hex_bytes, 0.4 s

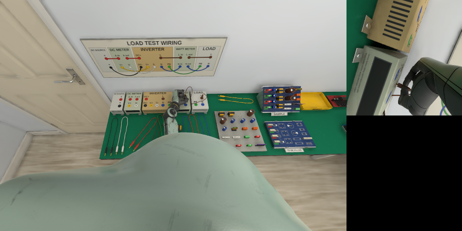R 96 807 603, 81 34 48, -51 0 86, 0, tips 22 46 129, 24 69 131, 8 54 76, -14 51 67. Base. Head 15 61. Camera 889, 0 88 48, 100 0 0

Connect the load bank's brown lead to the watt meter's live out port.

8827EB81F800800800FFF800800800800800800800800800800800800800800800800800
